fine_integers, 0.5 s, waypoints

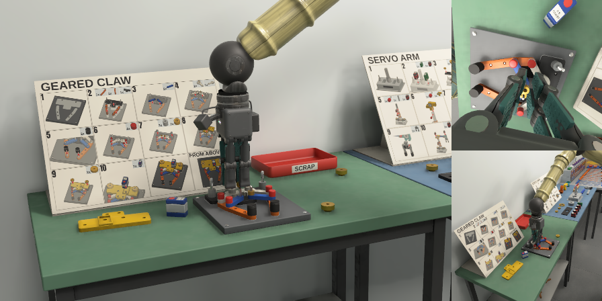R 819 -71 831, 0 0 -100, 81 -58 0, 13. Base. Camera 55 869 1188, 62 -74 -24, -77 -63 -4
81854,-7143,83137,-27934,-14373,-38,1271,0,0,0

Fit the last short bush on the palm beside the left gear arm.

81924,-7198,82564,-27826,-14489,56,0,-45,3,-2
